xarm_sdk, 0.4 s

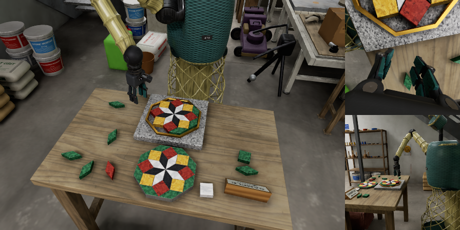R 517 -391 93, 0 0 -100, 73 -68 0, 53. Base. Camera 1458 -282 852, -72 5 -69, 6 100 1
arm.set_servo_cartesian([516.8, -390.6, 93.3, -179.8, -0.1, 47.1])
arm.set_gripper_position(403)
base.move(0.0, 0.0, 0.0)

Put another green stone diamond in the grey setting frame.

arm.set_servo_cartesian([491.5, -481.7, 78.1, -179.8, 0.5, 52.3])
